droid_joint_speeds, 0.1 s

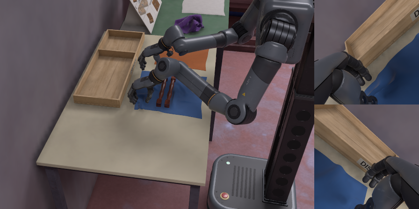R joints 16 13 -37 93 -9 -70 44, 589 -78 41, 6 -5 -100, 100 1 6, 47, tips 17 15 123, 26 78 125, 6 78 124, -15 78 121. L joints 12 27 -35 103 -1 -68 44, 572 160 40, 5 7 -100, -100 -1 -5, 32, tips 17 -22 124, 26 -71 125, 6 -71 124, -15 -72 121. Torso joints 745. Base. Camera 227 1426 1120, 16 -75 -65, -98 -21 0

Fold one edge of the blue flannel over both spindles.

[0.12, 0.08, -0.04, -0.04, 0.20, -0.06, 0.03, 0.51, 0.000, 0.000, 0.000, 0.000, 0.000, 0.000, 0.000, 0.000, 0.000, 0.000, 0.000, 0.000, 0.02, 0.00, 0.01, -0.01, 0.05, -0.02, -0.02, 0.67, 0.000, 0.000, 0.000, 0.000, 0.000, 0.000, 0.000, 0.000, 0.000, 0.000, 0.000, 0.000, -0.006, 0.000, 0.000, 0.00]
